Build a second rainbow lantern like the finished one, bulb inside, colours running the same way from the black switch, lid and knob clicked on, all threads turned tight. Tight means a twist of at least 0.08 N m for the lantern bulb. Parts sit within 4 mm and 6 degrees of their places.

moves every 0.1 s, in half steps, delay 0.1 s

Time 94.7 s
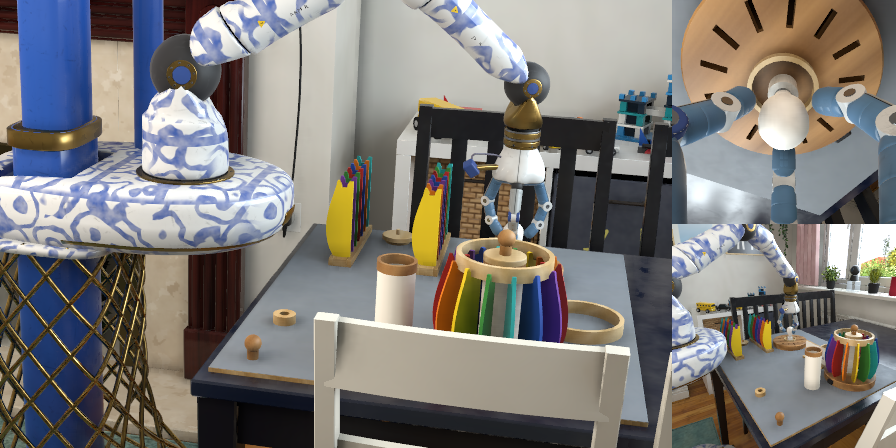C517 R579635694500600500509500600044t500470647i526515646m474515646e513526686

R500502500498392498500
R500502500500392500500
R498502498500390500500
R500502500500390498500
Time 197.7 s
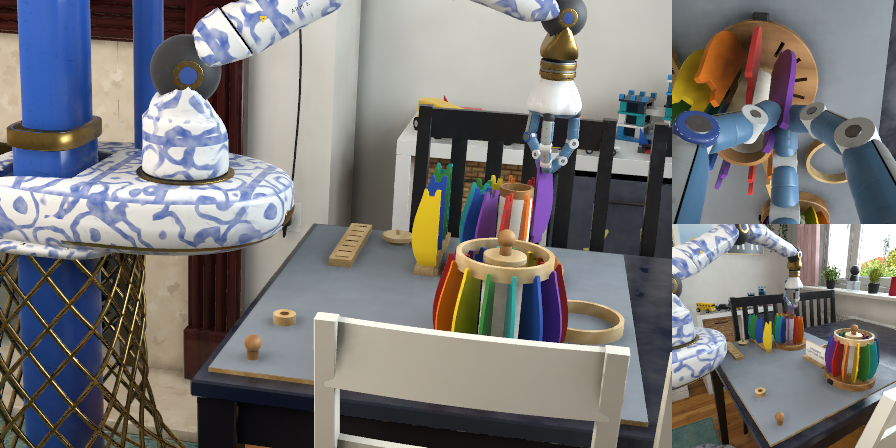C517 R592608701500600500563500423000t500489645i504504645m494504645e513529698

hold
hold
hold
R501514504500504500500
R501526506500506500500
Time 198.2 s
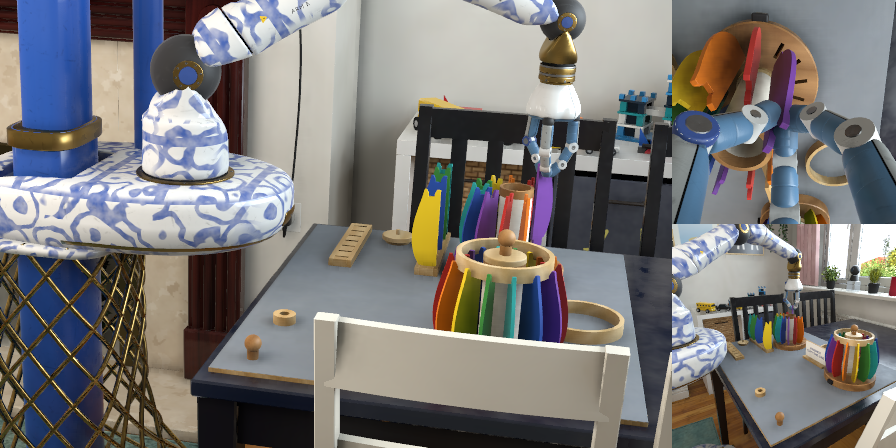C517 R592609701500600500563500423000t500489645i504504645m494504645e513529698

R501526506
R500520502
R500518500
R500520500
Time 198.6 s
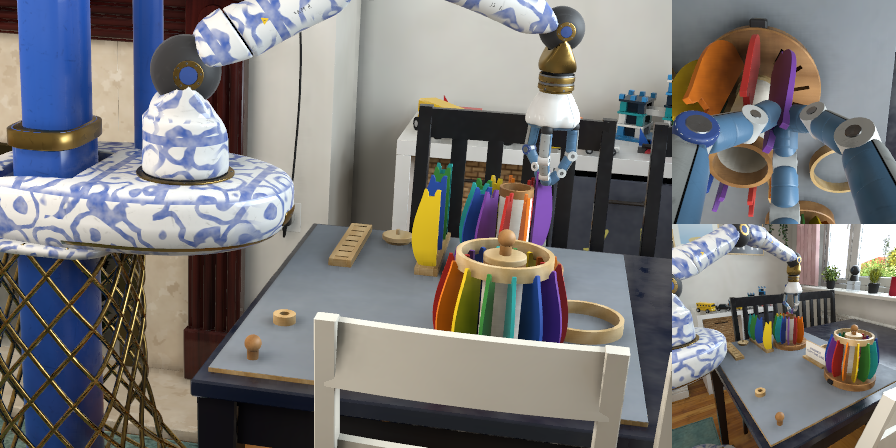C517 R592613702500600500561500421000t500489645i504504645m494504645e514531698

R500522500
R498530500
R498532500
hold
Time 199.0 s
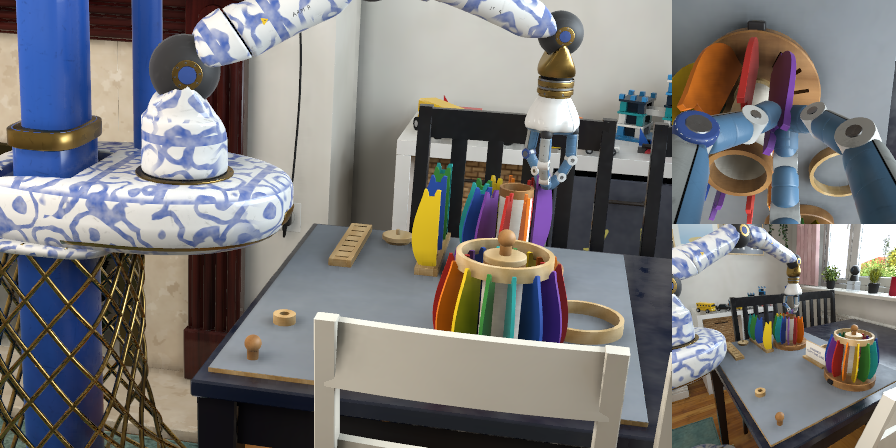C517 R592616702501600500561500421000t500490645i504504645m495504644e514531698

hold
hold
hold
hold
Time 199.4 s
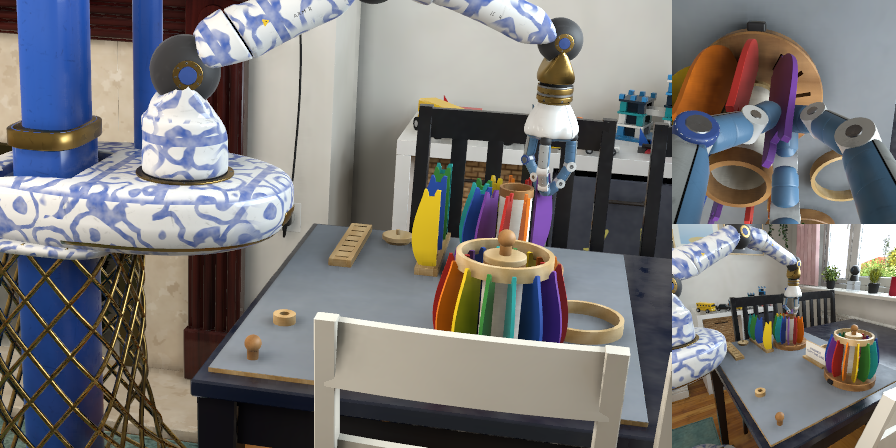C517 R592618702500600500561500421000t500490645i504504645m495504644e515532699

R500490500
R500476500
R500478498
R498492498
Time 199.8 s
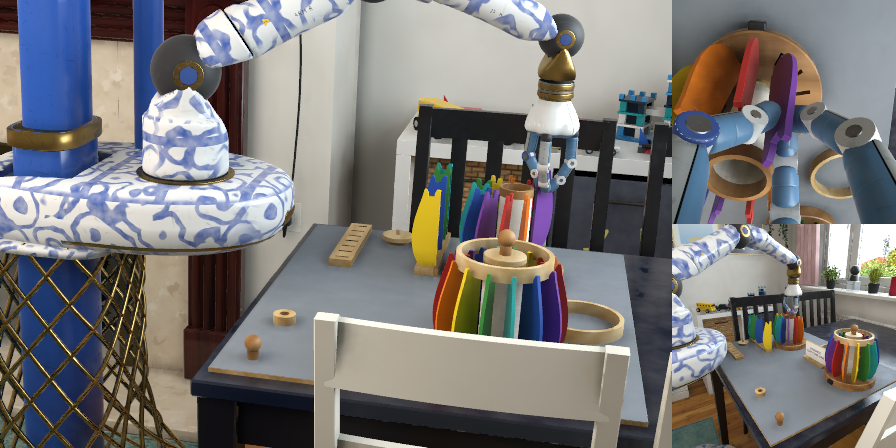C517 R593615702500600500561500421000t500490645i504504645m495504644e514531698

hold
hold
hold
hold
R500508502
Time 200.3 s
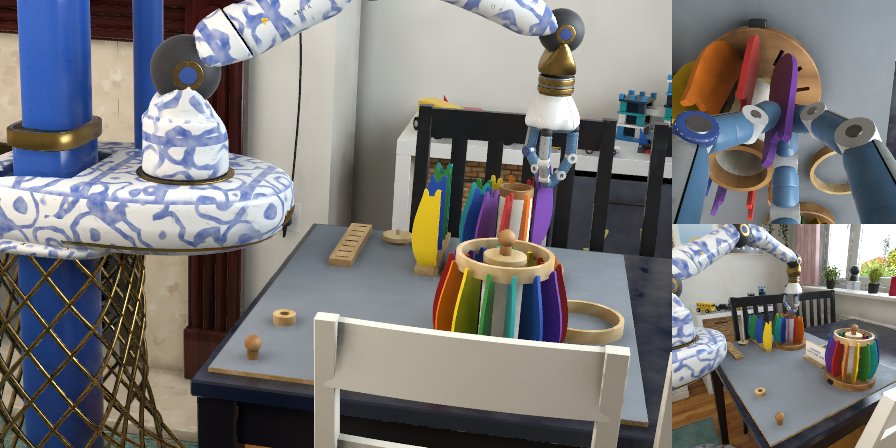C517 R592614702500600500561500421000t500490645i504504645m495504644e514531698

R499512504
R500516502
R500516500
R500516500
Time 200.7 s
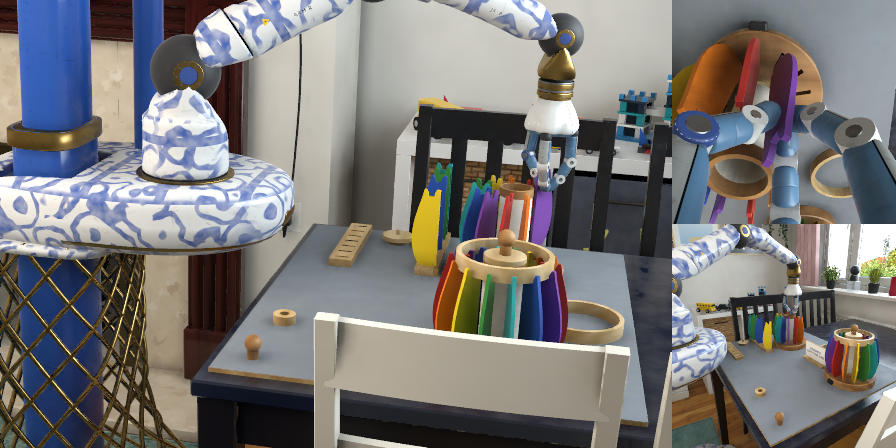C517 R592616703500600500561500421000t500490645i504504645m495504644e514531699

R500512500
R500510500
R500508500
R500506500
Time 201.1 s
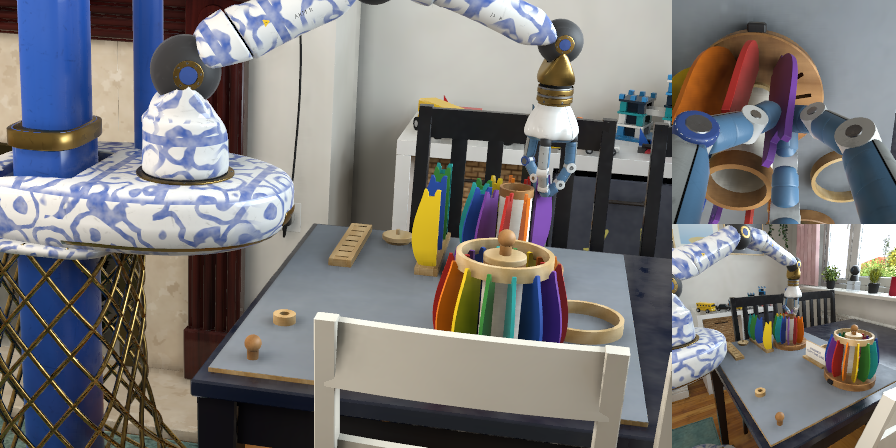C517 R592618703500600500561500421000t500490645i504504645m495504644e515532699

hold
hold
R498508500
R498512500
R500514500
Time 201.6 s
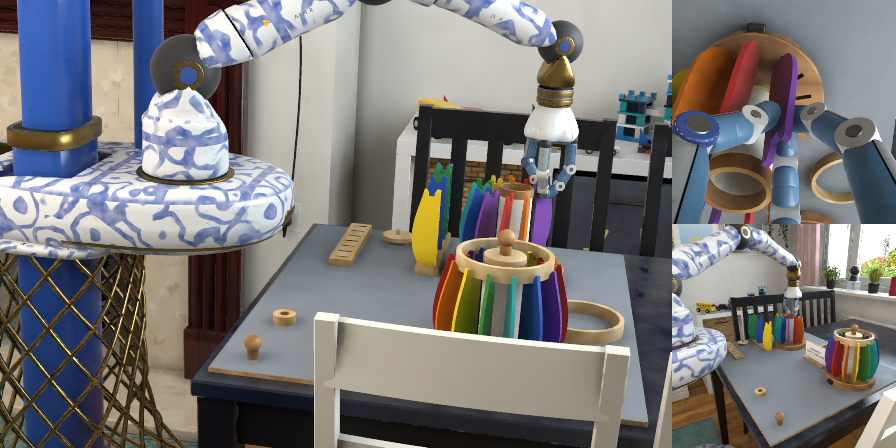C517 R592619703500600500561500421000t500490645i504504645m495504644e515533699

R500514500
R500510500
R500506500
hold
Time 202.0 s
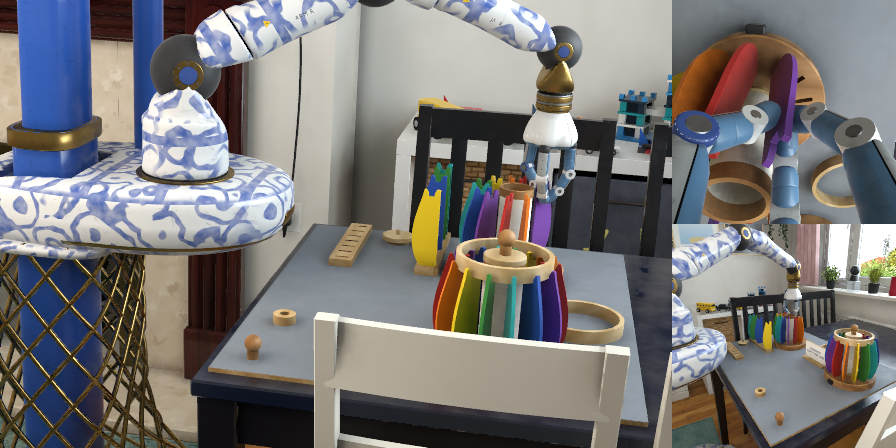C517 R592621703500600500561500421000t500490645i504504645m495504644e515533699

hold
Rt500522486i474483476m526484478
R500506498t500508496i490494493m510494494
R501506496t500499500i500501500m500501500
R503506496t500499500i501500500m499500500
Rt500498499i501500499m499500499
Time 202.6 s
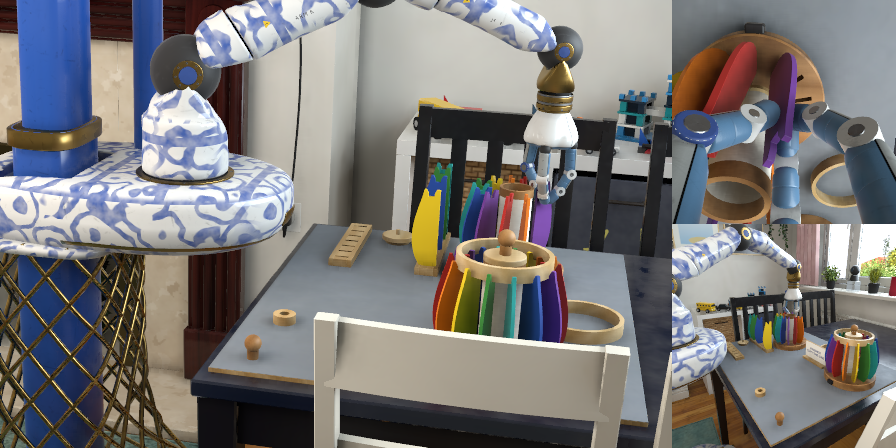C517 R593621702500600500561500421003t500488646i506505646m493506645e515533699

R502500498t500498499i501500499m499500499
R500492498t500495500i505503500m495502500
R500482498t500493501i508504500m494503501
R498456500500498500500m494503501
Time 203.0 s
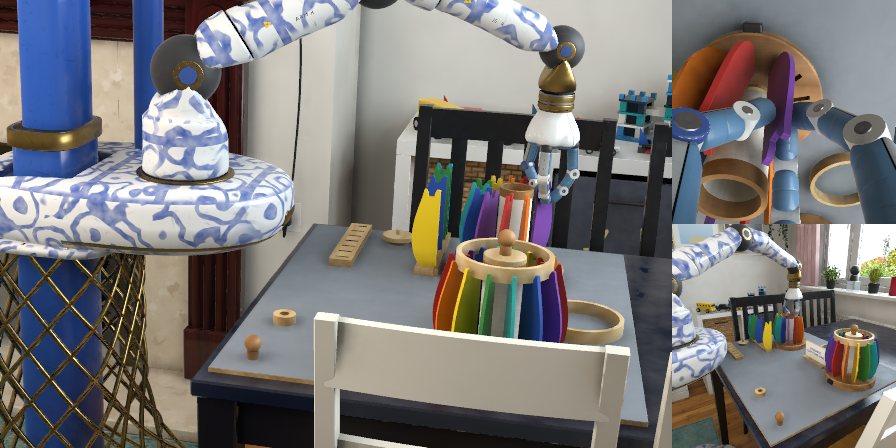C517 R593619702500600500561500421013t500482645i510508646m489507645e515533698

R494434501500490500500t500499501i505502501m496502501
R472434509500460500500i503501501m497501501
R448452518500426500500
R432474525500404500500i501500500
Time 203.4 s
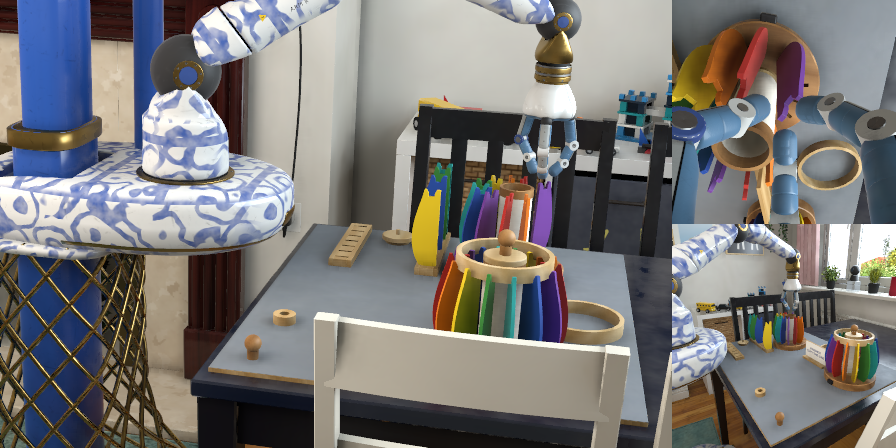C517 R589608703500600500576500435020t500481646i515509646m485509646e512527698

R426492526498394500500
R424502526498390500500
R421504527500388500500
R422504526500390502500
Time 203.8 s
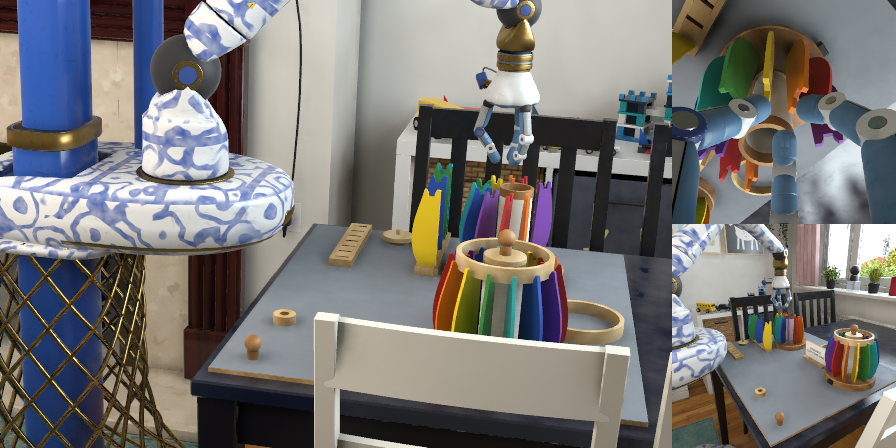C517 R574606709501600500600499507020t500481646i516509646m485509646e501513696

R424504526500390502500
R423504528500388502500
R423506528500390500500
R430512523500400500500
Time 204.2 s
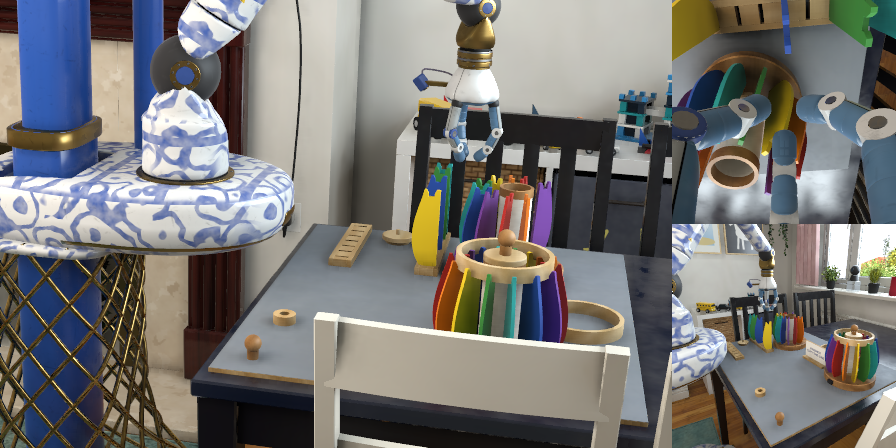C517 R557606714501600500564500577021t500481646i516509646m484509646e492504692

R441514519500416502500
R467510512500450502500
R489504504500482502500
hold
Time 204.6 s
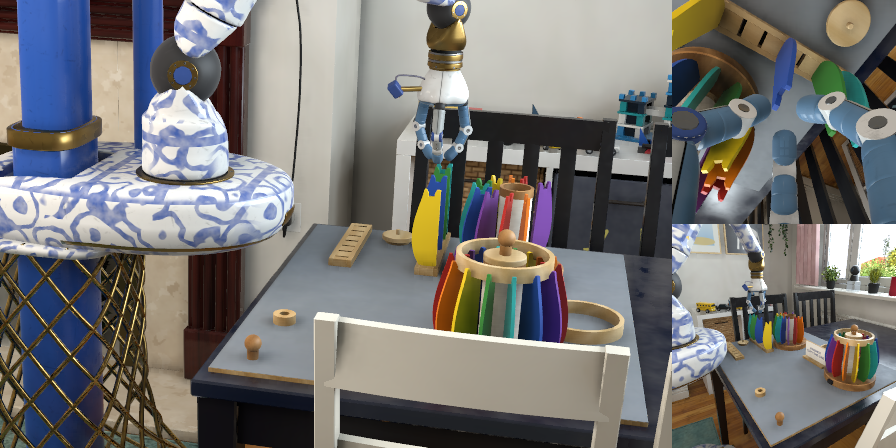C517 R547608718500600500518500598021t500481646i516509646m485509646e486500690

hold
R500520500
R500536500500500500500e510508510
R502544502e514510511
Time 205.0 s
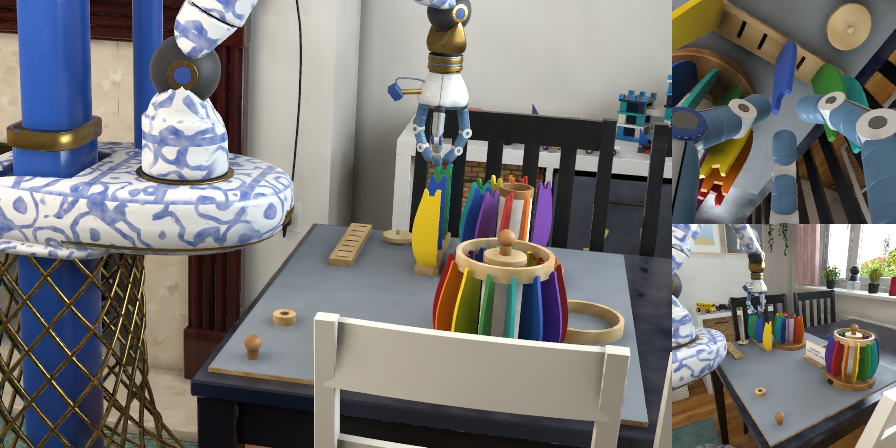C517 R547610718500600500519500598021t500481646i516509646m484509646e487501690

R500542502500498500500
R500540500
R500538500
R500524500
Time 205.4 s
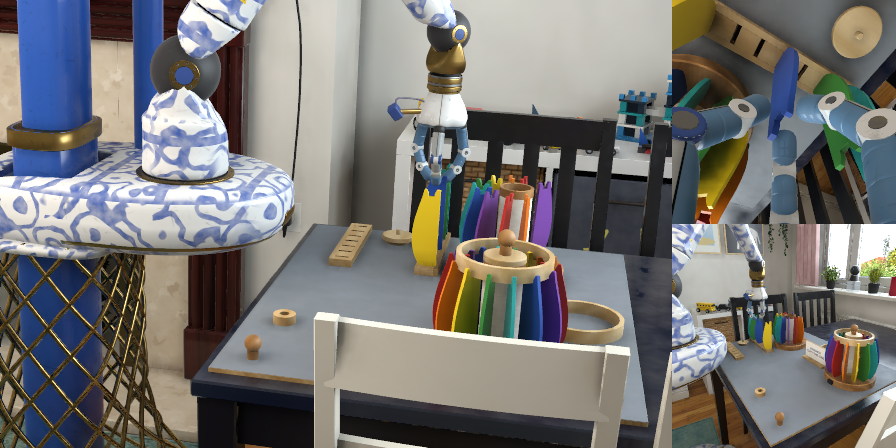C517 R548619718499600500517500598021t500481646i516509646m484509646e491504692

hold
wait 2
Rt500502500i498498500m502498500
Rt500505500i496497500m504497500
hold
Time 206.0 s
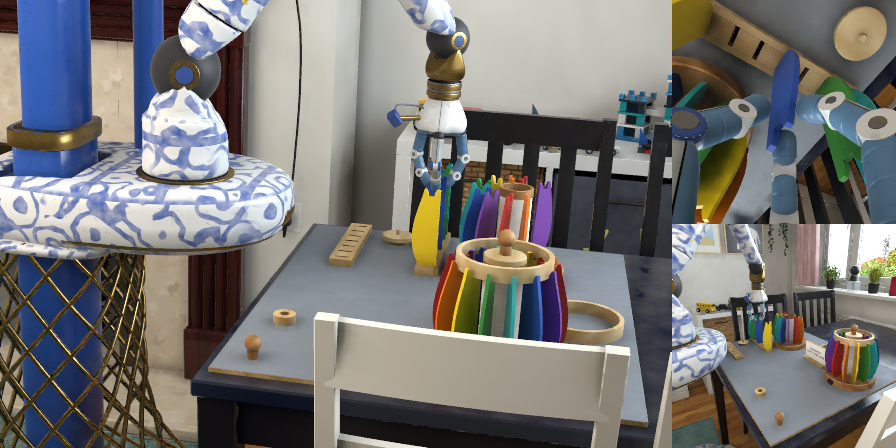C517 R548621718500600500518500598020t500482646i515509646m485509647e493505692

Rt500505500i496498500m504497500
Rt500505500i496498500m504498500
R500502498t500505500i496498500m504498500
Rt500499500i495497500m501500500
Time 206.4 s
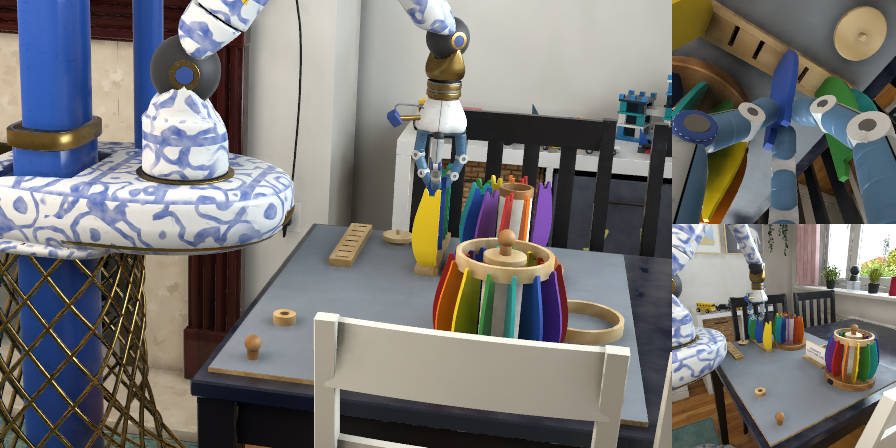C517 R548621718500600500518500598009t500487647i511507647m489506647e493505692

Ri495496499
Ri495496499
R500498500t500508497i492495495m508494496
R500470500t500521489i479487483m523486484
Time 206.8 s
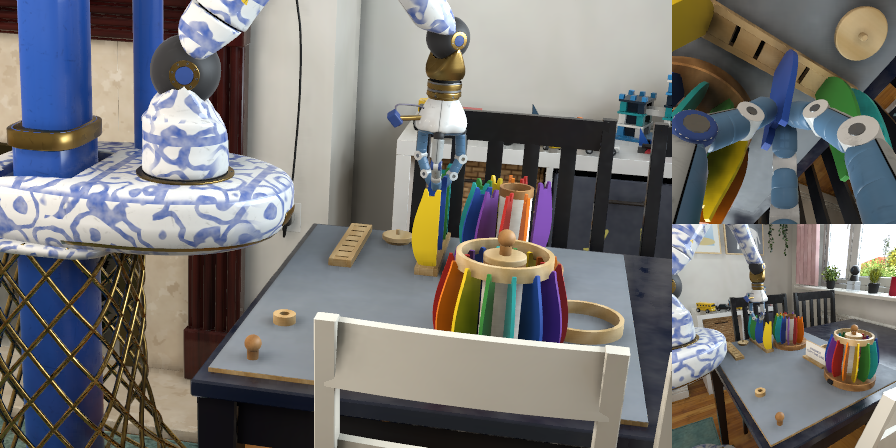C517 R548621718500600500518500598006t500486647i506504647m490506647e493505692

R502434498500504500500t500530480i469481468m533481469
R509404496500516500500t500531478i467480465m534480466
R518388491500530500500
R525378487500542500500
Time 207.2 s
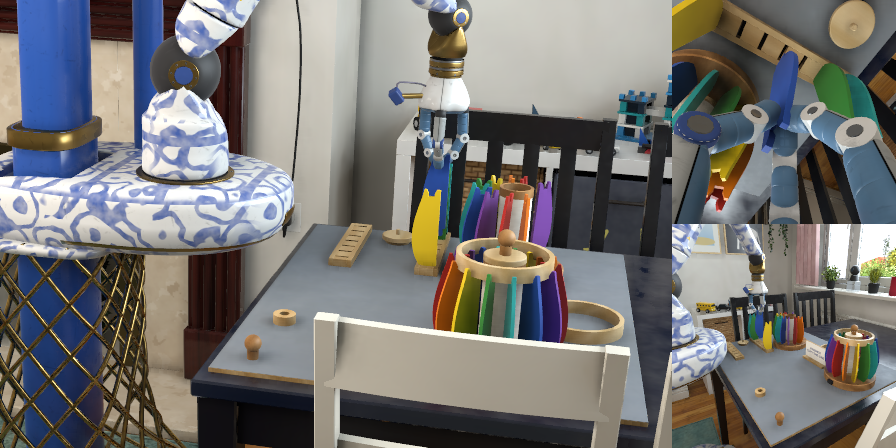C517 R548608717500600500522500597000t500489646i504504645m494504645e487501691

R532382484500554502500
R545404478500574502500
R556430472500592502500
R561454469500602502500
